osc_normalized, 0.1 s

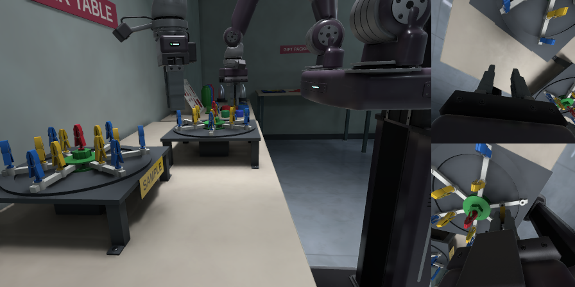R 365 -209 182, 1 1 -100, -86 -50 -2, 11. L 473 233 234, -1 0 -100, 37 -93 0, 36. Base. Camera 347 750 291, 9 -96 -27, -100 -8 -3

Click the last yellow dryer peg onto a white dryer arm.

[0.003, 0.009, -0.024, 0.000, 0.001, -0.021, 1.00, 0.000, 0.000, 0.000, 0.000, 0.000, 0.000, 0.23, 0.000, 0.000, 0.000]
